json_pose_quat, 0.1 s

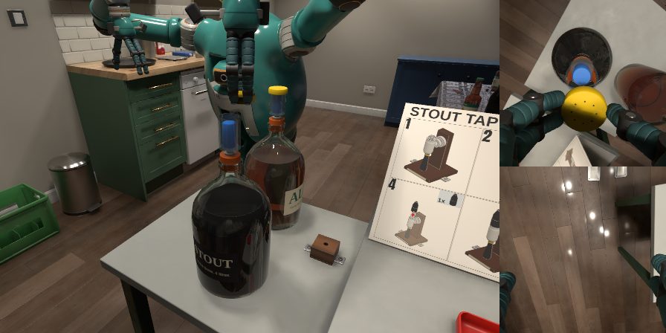R 388 -207 378, 0 0 -100, 0 100 0, 126, tips 0 -75 146, 12 74 147, -12 74 147. L 562 397 415, 0 -1 -100, -81 -59 0, 39, tips 0 31 145, 12 -25 146, -12 -26 147. Base. Camera 956 708 527, -72 -53 -45, -60 80 0
{"right": {"position": [0.388, -0.207, 0.378], "rotation": [0.002, -0.001, 1.000, 0.000], "gripper": 0.126, "thumb": [0.000, -0.075, 0.146], "index": [0.012, 0.074, 0.147], "middle": [-0.012, 0.074, 0.147]}, "left": {"position": [0.562, 0.397, 0.415], "rotation": [0.003, 0.891, -0.454, 0.003], "gripper": 0.039, "thumb": [0.000, 0.031, 0.145], "index": [0.012, -0.025, 0.146], "middle": [-0.012, -0.026, 0.147]}, "base": [0.000, 0.000, 0.000]}

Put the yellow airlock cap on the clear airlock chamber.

{"right": {"position": [0.388, -0.206, 0.378]}, "left": {"position": [0.564, 0.397, 0.417], "rotation": [0.002, 0.891, -0.453, 0.005], "gripper": 0.024, "thumb": [0.000, 0.021, 0.143], "index": [0.012, -0.019, 0.145], "middle": [-0.012, -0.018, 0.145]}}
